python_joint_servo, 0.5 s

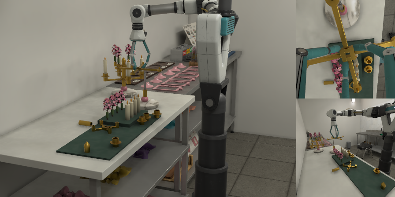R joints 109 65 -114 86 -82 83 53, 529 -398 247, 0 1 -100, -83 56 0, 35, tips 0 -20 199, 21 13 199, -23 12 199. Torso joints 487. Base. Camera -466 1800 728, 38 -89 -26, -92 -39 0
arm.servo_j([1.909, 1.140, -1.998, 1.507, -1.426, 1.457, 0.927])
arm.gripper.move(0.035)
arm.move_thumb(0.000, -0.020, 0.199)
arm.move_index(0.021, 0.013, 0.199)
arm.move_middle(-0.023, 0.012, 0.199)
torso.move(0.487)
base.move(0.000, 0.000, 0.000)

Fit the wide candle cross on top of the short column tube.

arm.servo_j([1.907, 1.201, -2.029, 1.281, -1.424, 1.460, 0.773])
arm.gripper.move(0.020)
arm.move_thumb(0.000, -0.011, 0.196)
arm.move_index(0.007, 0.005, 0.194)
arm.move_middle(-0.008, 0.005, 0.194)
